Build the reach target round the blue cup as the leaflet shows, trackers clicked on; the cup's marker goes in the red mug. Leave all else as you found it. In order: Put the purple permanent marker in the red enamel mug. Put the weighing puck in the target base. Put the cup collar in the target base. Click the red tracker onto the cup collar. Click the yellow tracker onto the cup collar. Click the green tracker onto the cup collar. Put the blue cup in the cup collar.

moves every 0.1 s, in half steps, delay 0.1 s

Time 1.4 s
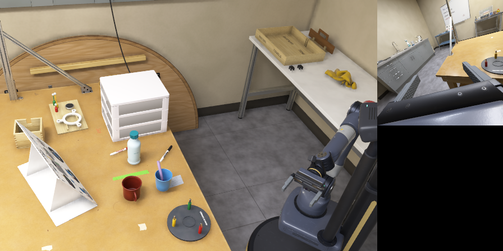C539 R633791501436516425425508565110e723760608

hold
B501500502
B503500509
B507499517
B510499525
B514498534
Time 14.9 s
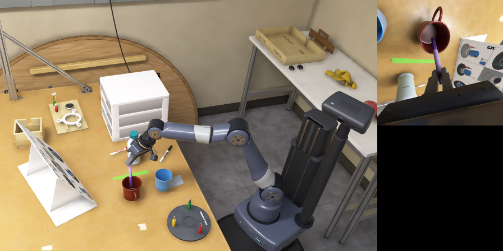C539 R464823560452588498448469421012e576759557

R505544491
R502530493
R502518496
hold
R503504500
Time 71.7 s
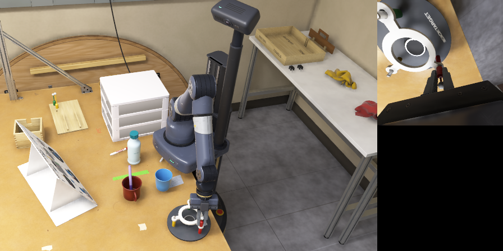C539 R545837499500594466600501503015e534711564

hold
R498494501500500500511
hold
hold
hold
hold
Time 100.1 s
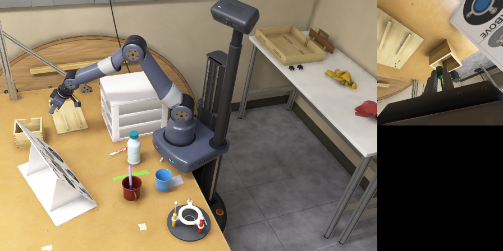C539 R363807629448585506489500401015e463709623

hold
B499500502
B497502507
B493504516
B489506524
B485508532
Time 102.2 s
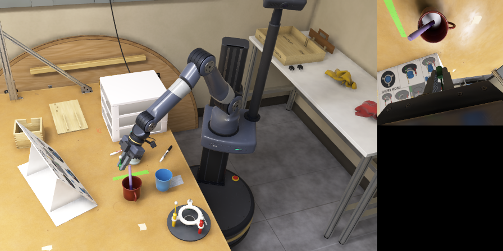C539 R468807538460585465566500425015e540709608

B466516572
B469515566
B471514562
B474513556
B478512550
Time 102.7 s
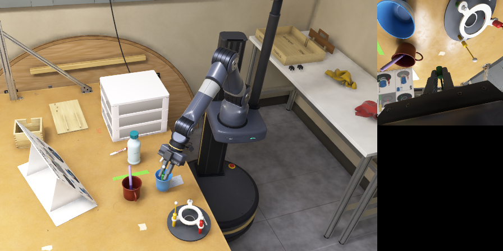C539 R509807532470585457582500443015e562709617

B481510544
B484508536
B487507527
B491505519
B495503511
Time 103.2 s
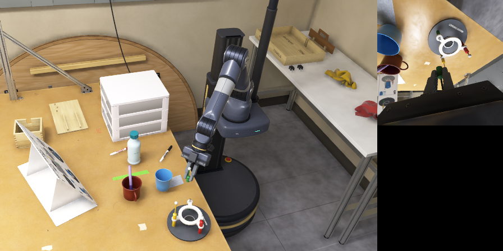C539 R531807532476585453589500454015e573709623

hold
hold
hold
hold
R503514500
R504532499
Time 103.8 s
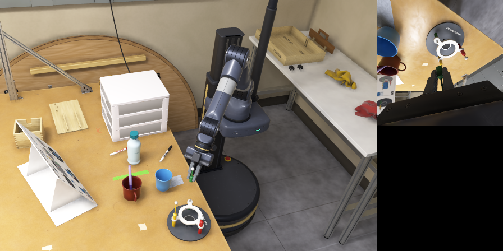C539 R532807532476585453589500455015e573709623

R505554496
R506572495
R506578495
R504570499
R503556500
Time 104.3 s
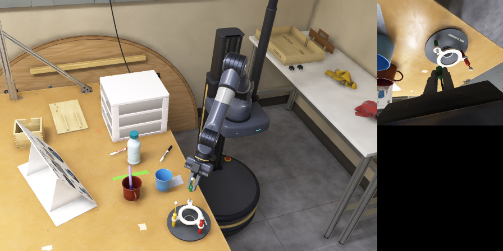C539 R533825530476585453589500455015e570717614

R501540502
R501518502
hold
R501498502
hold
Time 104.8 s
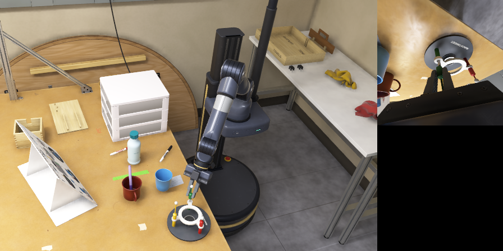C539 R534832530476585453589500455015e569720612

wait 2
R500502500
R499506498
R499510498499506498500
R500510500499512498500
R501510502500514500500
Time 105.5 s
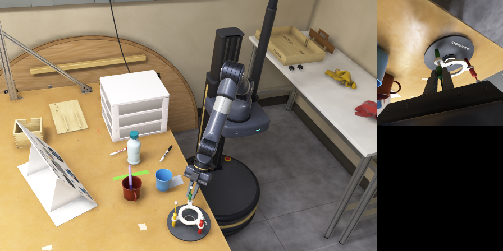C539 R534834530475585454587499451015e569722611

R501512502500516500500
R500508503500516500500
R500500503500514500500
R500498503500510500500
hold
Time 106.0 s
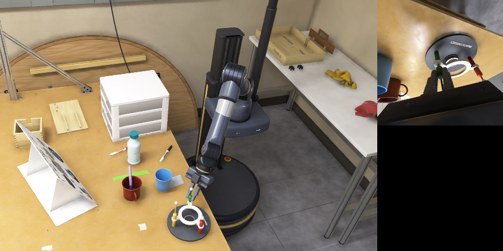C539 R534835530469585457580500441015e571723609

hold
R498508501
R500518500
R500522500
R500522503
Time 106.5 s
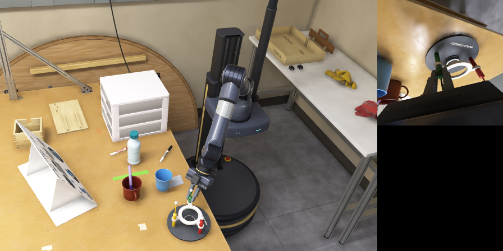C539 R534837530468585457580499440015e571724608

R500524503
hold
hold
R500512503
R500502503
R500496503
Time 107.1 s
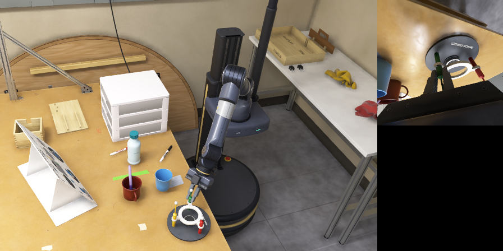C539 R534837530468585457580500440015e571724608

R500494503
hold
hold
R498492501500500500511
hold
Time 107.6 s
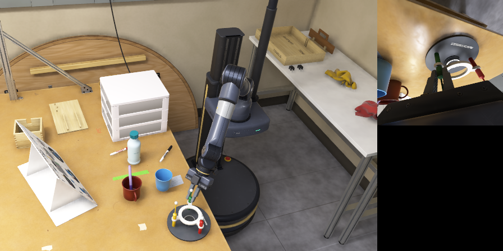C539 R533837530469585457580500440020e571724608

hold
hold
R501500502
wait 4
R505484506
R506470511
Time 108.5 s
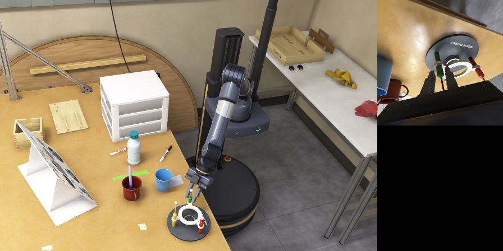C539 R534836530469585458580500440026e571723609

R509456514
R511448517
R511442520
R505444525500500500514
R482460538503502497500
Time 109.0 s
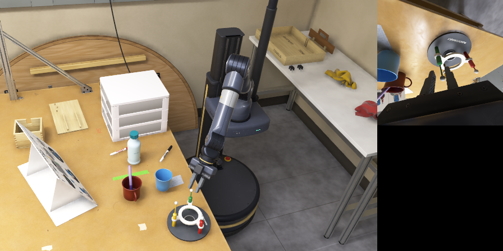C539 R536822535469585457580500440029e575713617

R455476552506502495533
R434494562508502494500
R427504565509502492538
R424512565512502493500
R424514565512502493539
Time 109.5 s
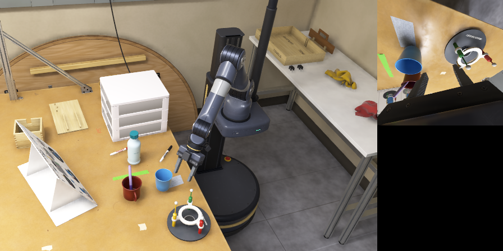C539 R519820551473590465579500439074e566710625

R430520560511502491500
R438522553509504492524
R455524539
R473522524503500500500
R489512512
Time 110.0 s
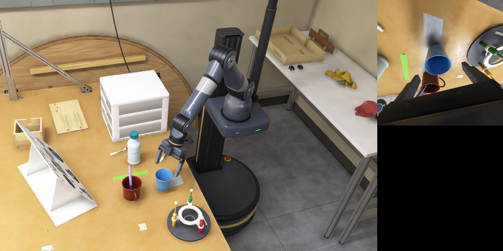C539 R505827563478593471578499437107e556713627

hold
hold
hold
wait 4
R501512494
R497528490
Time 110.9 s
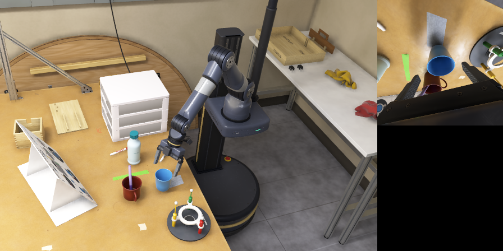C539 R505827563477593472578500437107e556713627

R494542487
R491546486
R493538488
R494522492500500500500
R499510498
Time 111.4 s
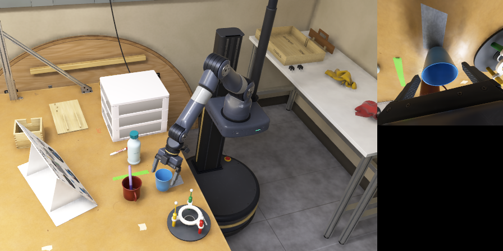C539 R503838559477593472578500437107e552721622

hold
hold
R501498502500500500460
R501498502500500500460
R501498502500500500460
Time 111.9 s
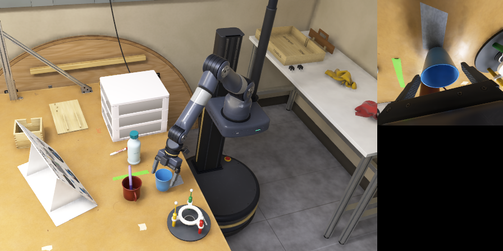C539 R503839559478593472578500437094e552722621

R501498502500500500460
R500498500500500500460
R500500500500500500490
R501500502500500500490
R501498502500500500490
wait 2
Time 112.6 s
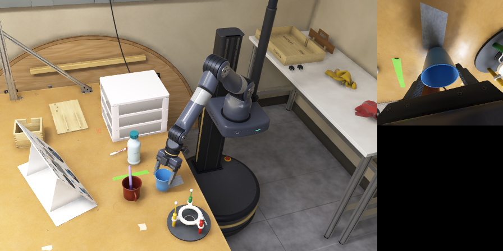C539 R503839559478593472578500437078e552722621

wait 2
R501484502
R502464499
R508440491500498500500
R515426480500496500500
R527420460500492500500
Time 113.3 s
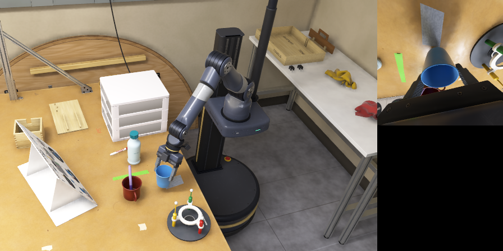C539 R504829558478593472579500438078e554718623

R537428447500490500500
R542428437500488500500
R543428436500488500500
R543432436500488500500
R544434433499488498500
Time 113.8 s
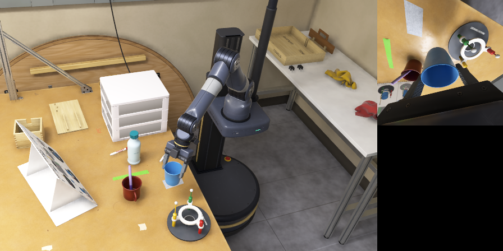C539 R514809542481593470584500446078e563713623

R545434432499488498500
R547444431500488500500
R550470425500488500500
R549504424500488500500
R540546439500488500500
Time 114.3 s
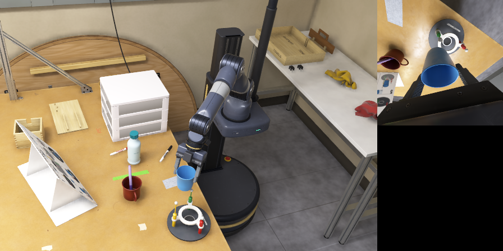C539 R526797522485594469590500456078e568717616

R528578459498490501500
R520588471497490500500
R515582477499490498500
R509562485
R506540492
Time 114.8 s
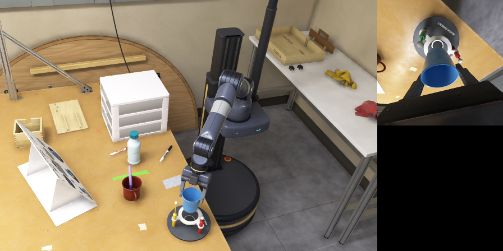C539 R533819511488594467594500465078e568731604

R504518499
hold
hold
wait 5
R501508504498500501500
R501522504497500503500
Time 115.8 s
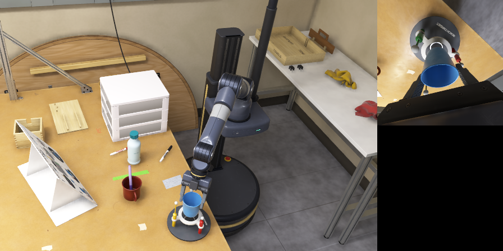C539 R534822511488594467594500465078e568732603

R501532504
R500534503
R501530502
R501526502
R501518502
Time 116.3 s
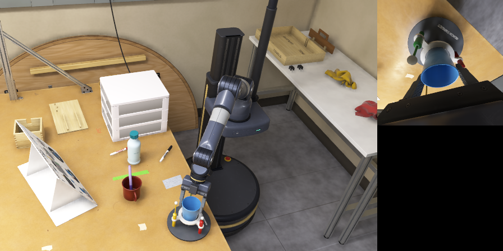C539 R534830512487593466594500465078e567735601

R500510503
R500504503
hold
hold
R501500502498500501512
hold
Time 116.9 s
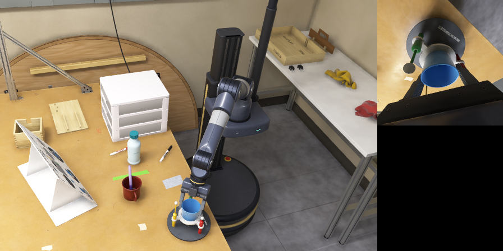C539 R534833512487593466594500465078e567736601

hold
hold
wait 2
R501484504
R502468509
R503454513
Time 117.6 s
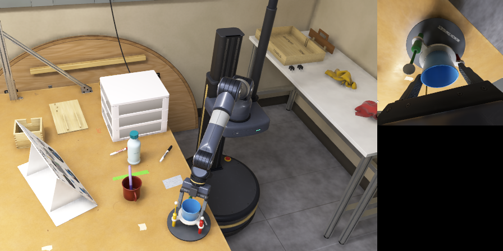C539 R534831512487593465594500465090e568734602

R507444518500500500505
R510438531
R514434545500500500512
R520432559
R520436566502500499507
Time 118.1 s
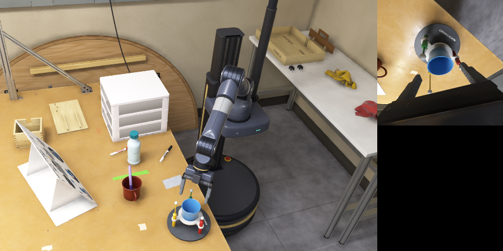C539 R536815520486593465594500465102e571719612

R520440566
R518446560
R514458545
R508472529
R504488515
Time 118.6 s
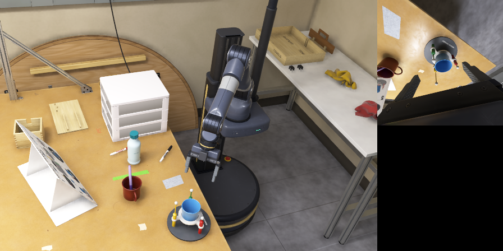C539 R541801535487593466594500465109e576707625

hold
hold
hold
hold
hold
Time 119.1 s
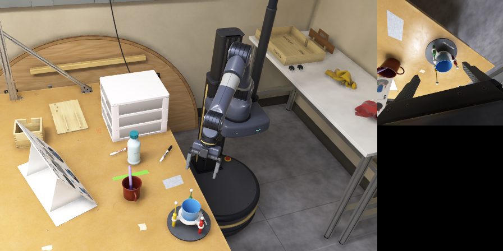C539 R541801536487593466594500465109e576706626

hold
R500500500
hold
hold
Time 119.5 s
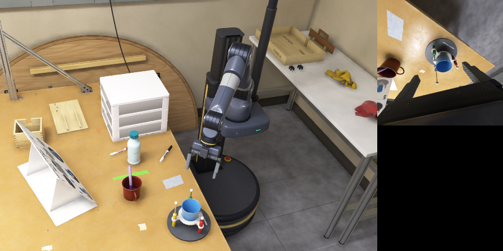C539 R541801536487593466594500465109e576707626

hold
hold
hold
hold
hold
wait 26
done
